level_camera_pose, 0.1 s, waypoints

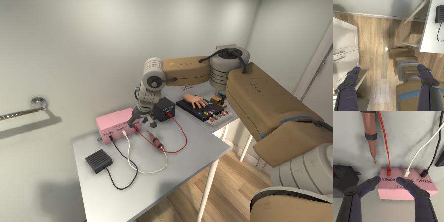R -126 395 527, -30 86 41, -81 0 -59, 36, tips 0 -27 146, 0 26 147. L -407 159 -16, 0 100 0, 74 0 67, 126, tips 0 75 146, 0 -74 147. Base. Head -42 32. Camera 492, 0 53 85, 100 0 0
R468599382470586541419500441036t500500500i500500500 L398540246500600500574500567126t500500500i500500500 B500500500 E500500

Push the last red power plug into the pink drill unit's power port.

R475589372467583545419500441035 E501500
